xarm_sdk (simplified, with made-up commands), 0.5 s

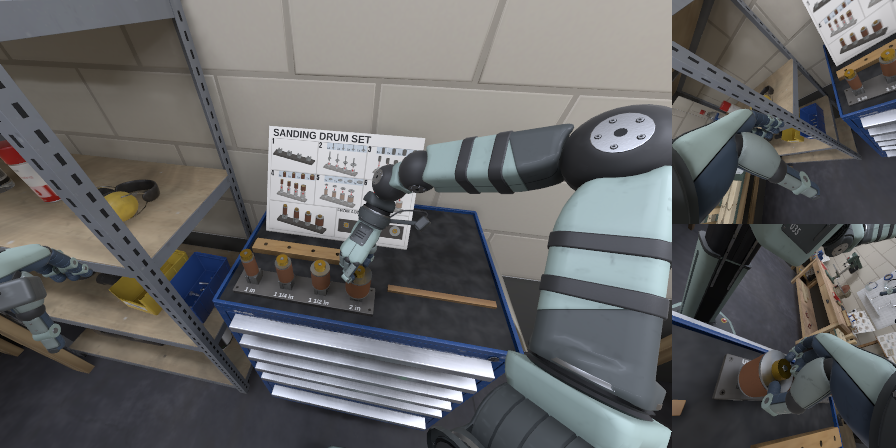R 412 -206 98, 0 0 -100, -42 91 0, 20, tips 14 17 91, 14 62 91, 5 37 62, -8 34 55. L 400 199 272, 1 -1 -100, -100 0 -1, 81, tips 13 10 103, 18 -89 104, 3 -89 105, -11 -90 102. Base. Camera 131 -32 548, 67 -29 -68, -39 -92 0
right.set_servo_cartesian([411.9, -205.8, 98.5, 179.8, 0.1, -155.1])
right.set_gripper_position(215)
right.move_thumb(13.6, 16.6, 90.7)
right.move_index(13.6, 62.4, 91.2)
right.move_middle(5.1, 36.8, 62.2)
right.move_ring(-8.5, 34.0, 55.1)
left.set_servo_cartesian([399.8, 198.7, 271.6, -179.5, -0.4, -90.1])
left.set_gripper_position(850)
left.move_thumb(12.6, 10.3, 103.3)
left.move_index(17.7, -89.0, 104.3)
left.move_middle(3.4, -89.5, 105.3)
left.move_ring(-10.6, -90.1, 102.1)
base.move(0.0, 0.0, 0.0)

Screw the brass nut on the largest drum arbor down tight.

right.set_servo_cartesian([410.1, -206.2, 98.9, 179.8, 0.0, -153.6])
right.set_gripper_position(216)
right.move_thumb(13.7, 16.7, 90.7)
right.move_index(13.4, 63.2, 91.0)
right.move_middle(5.1, 36.8, 62.3)
right.move_ring(-8.4, 33.4, 54.7)
left.set_servo_cartesian([398.3, 197.7, 272.3, -179.4, -0.4, -90.1])
base.move(0.1, 0.1, 0.0)
